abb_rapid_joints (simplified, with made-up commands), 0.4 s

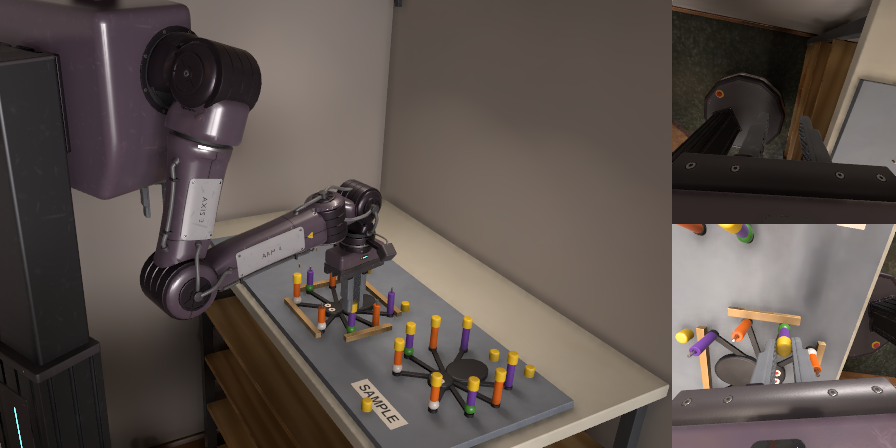R joints -17 -4 12 118 1 -100 89, 351 -290 87, 0 0 -100, -98 22 0, 16. L joints -19 13 -8 128 29 -109 53, 333 241 136, 0 0 -100, 93 -36 0, 34. Torso joints 842. Base. Camera -590 -898 745, 75 52 -40, 59 -81 4
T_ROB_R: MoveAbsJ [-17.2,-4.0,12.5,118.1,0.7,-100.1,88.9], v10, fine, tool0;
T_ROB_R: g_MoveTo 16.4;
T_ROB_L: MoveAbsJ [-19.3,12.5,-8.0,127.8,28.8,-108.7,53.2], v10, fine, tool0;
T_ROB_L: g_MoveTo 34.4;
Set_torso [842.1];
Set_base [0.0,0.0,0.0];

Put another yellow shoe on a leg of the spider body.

T_ROB_R: g_MoveTo 34.4;
